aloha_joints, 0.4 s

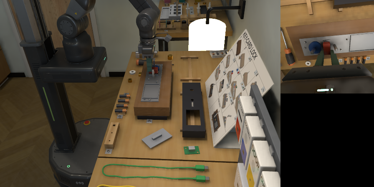R joints 13 37 104 0 39 -13, 445 -158 103, 0 0 -100, 0 -100 0, 21. Torso joints 486. Camera 584 -1263 721, -14 81 -56, 99 12 -8
[0.231, 0.653, 1.807, -0.005, 0.683, -0.222, 0.19, 0.486]

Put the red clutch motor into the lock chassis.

[0.234, 0.656, 1.810, -0.002, 0.669, -0.236, 0.15, 0.486]
